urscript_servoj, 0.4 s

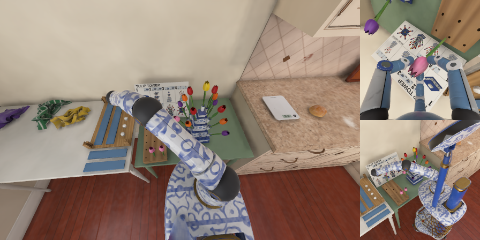R joints -50 58 -4 63 -37 72 -19, 563 315 239, 38 -51 -77, 25 86 -45, 31, tips 0 -23 146, 22 13 146, -20 11 146. Torso joints 593. Base. Camera 11 146 866, 57 -4 -82, -7 -100 0
servoj([-0.8684, 1.0048, -0.0777, 1.0949, -0.6505, 1.2589, -0.3239])
rq_move(199)
set_thumb([0.000, -0.023, 0.146])
set_index([0.022, 0.013, 0.146])
set_middle([-0.020, 0.011, 0.146])
set_torso([0.593])
set_base([0.000, 0.000, 0.0000])

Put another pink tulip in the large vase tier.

servoj([-0.8695, 0.9982, -0.0783, 1.0886, -0.6501, 1.2727, -0.3304])
rq_move(225)
set_thumb([0.000, -0.018, 0.144])
set_index([0.015, 0.009, 0.144])
set_middle([-0.013, 0.007, 0.143])
